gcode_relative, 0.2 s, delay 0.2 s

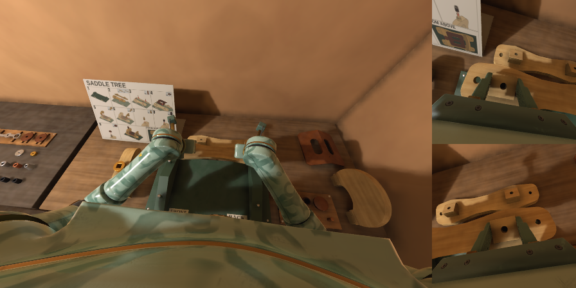R 403 -85 144, 52 1 -85, 2 -100 0, 50. L 400 165 146, 52 1 -85, 2 -100 0, 50. Base. Camera 96 7 650, 54 6 -84, 11 -99 0

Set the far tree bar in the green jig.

T1 G91 G1 X-2.3 Y0.8 Z-7.5 A0.0 B0.0 C0.0 S39.7
T2 G91 G1 X-1.7 Y0.8 Z-7.4 A0.2 B0.3 C0.3 S39.7
